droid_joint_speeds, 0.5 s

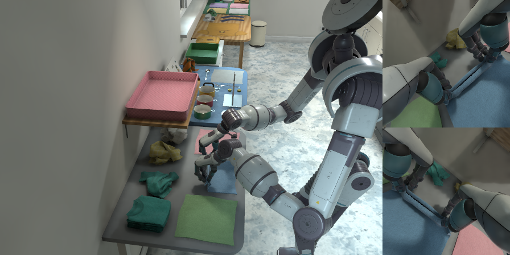R joints 26 25 -37 114 8 -77 33, 582 -62 800, 0 -1 -100, 98 18 0, 0, tips 21 42 154, 29 65 155, 3 60 154. L joints 26 29 -37 115 11 -75 35, 579 96 797, 0 1 -100, -99 16 1, 1, tips 23 -41 154, 31 -63 155, 7 -61 155. Torso joints 536. Base. Camera 456 1285 1892, 13 -82 -56, -99 -15 -1

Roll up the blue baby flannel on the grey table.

[0.05, -0.04, -0.01, -0.20, 0.01, 0.13, -0.04, 1.00, 0.000, 0.000, 0.000, 0.000, 0.000, 0.000, 0.000, 0.000, 0.000, 0.07, -0.04, -0.03, -0.20, 0.01, 0.13, -0.02, 1.00, 0.000, 0.000, 0.000, 0.000, 0.000, 0.000, 0.000, 0.000, 0.000, 0.000, 0.000, 0.000, 0.000]
